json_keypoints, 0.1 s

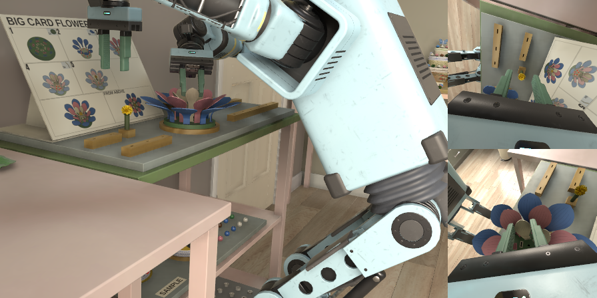R 389 72 921, -42 58 -70, 80 60 2, 33. L 457 287 991, 0 0 -100, 100 1 0, 42. Base. Camera -244 1119 1085, 44 -86 -25, -88 -47 5
{"right": {"points": [438.6, 2.8, 1005.3, 367.5, 56.5, 920.6, 409.7, 87.9, 921.5]}, "left": {"points": [457.1, 287.7, 1110.5, 487.9, 287.7, 990.5, 426.3, 286.8, 990.5]}, "base": [0.0, 0.0, 0.000]}

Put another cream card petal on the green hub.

{"right": {"points": [437.2, 5.1, 1000.9, 368.0, 58.1, 914.8, 408.0, 88.1, 915.5]}, "left": {"points": [457.1, 287.5, 1110.7, 488.0, 287.5, 990.7, 426.4, 286.6, 990.7]}, "base": [0.1, 0.0, 0.000]}
